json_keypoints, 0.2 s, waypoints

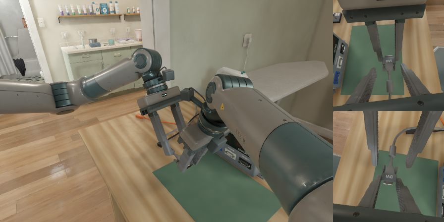R 643 108 101, -5 38 -92, 99 12 0, 39. L 638 158 130, 8 -49 -87, -98 -21 2, 64. Base. Camera 386 -227 481, 44 77 -46, 86 -50 -2
{"right": {"points": [649.0, 61.6, 211.3, 613.9, 104.0, 100.7, 672.3, 111.2, 100.6]}, "left": {"points": [627.5, 216.4, 234.6, 596.7, 149.0, 131.4, 678.5, 166.5, 129.4]}, "base": [0.0, 0.0, 0.000]}

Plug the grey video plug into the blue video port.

{"right": {"points": [654.9, 56.4, 213.6, 622.8, 97.8, 103.0, 670.5, 106.1, 102.9]}, "left": {"points": [627.1, 210.1, 233.4, 596.3, 145.7, 128.3, 678.6, 160.7, 128.3]}, "base": [-0.1, 0.1, 0.000]}
